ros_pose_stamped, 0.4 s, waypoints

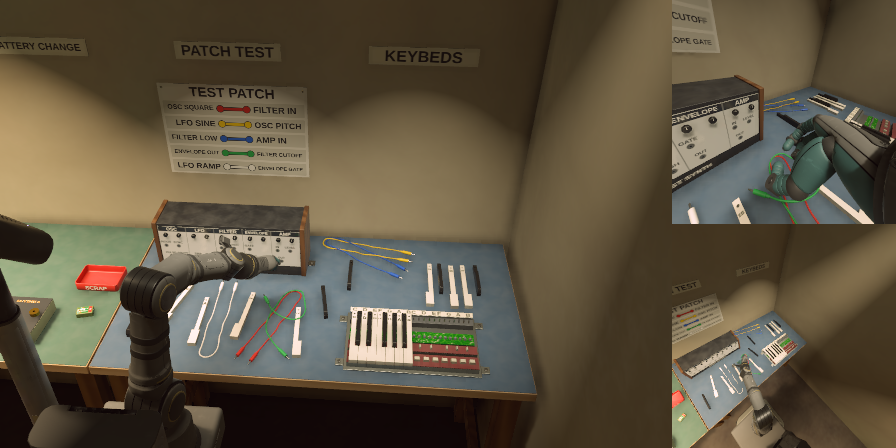R 533 -147 152, 57 23 -79, 38 -93 0, 10, tips 14 23 90, 15 56 92, 6 37 62. Base. Camera -768 -441 1244, 81 6 -58, 7 -100 0
pose: {position: {x: 0.5327, y: -0.1475, z: 0.1522}, orientation: {x: -0.928, y: -0.183, z: -0.318, w: 0.062}}
gripper: {position: 0.0101}
thumb: {thumb_x: 0.0144, thumb_y: 0.0235, thumb_z: 0.0903}
index: {index_x: 0.0147, index_y: 0.0557, index_z: 0.0916}
middle: {middle_x: 0.0056, middle_y: 0.0367, middle_z: 0.0625}
base: {forward: 0.0000, left: 0.0000, turn_left: 0.000}

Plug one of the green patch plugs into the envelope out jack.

pose: {position: {x: 0.5327, y: -0.1479, z: 0.0513}, orientation: {x: -0.928, y: -0.183, z: -0.318, w: 0.062}}
gripper: {position: 0.0103}
thumb: {thumb_x: 0.0144, thumb_y: 0.0233, thumb_z: 0.0903}
index: {index_x: 0.0146, index_y: 0.0560, index_z: 0.0915}
middle: {middle_x: 0.0056, middle_y: 0.0367, middle_z: 0.0628}
